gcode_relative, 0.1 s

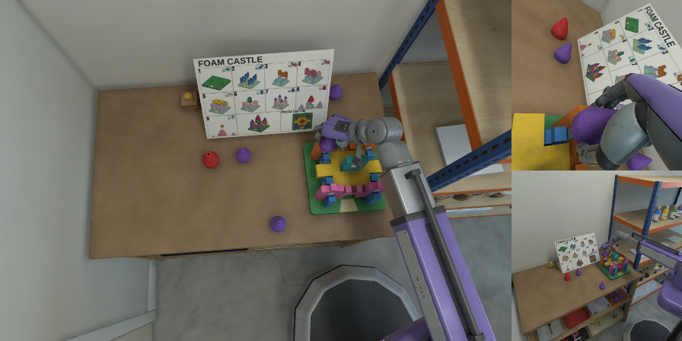R 695 -47 980, 0 -2 -100, 84 55 -1, 46, tips 15 15 122, 23 76 123, 7 76 123, -8 28 65, -17 31 56. Base. Camera 438 316 2004, 25 -12 -96, -43 -90 0

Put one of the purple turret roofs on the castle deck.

G91 G1 X0.0 Y0.4 Z0.4 A0.0 B0.0 C0.0 S47.9
M100 (index) 0.3 1.0 0.1
M100 (middle) 0.0 1.1 0.2
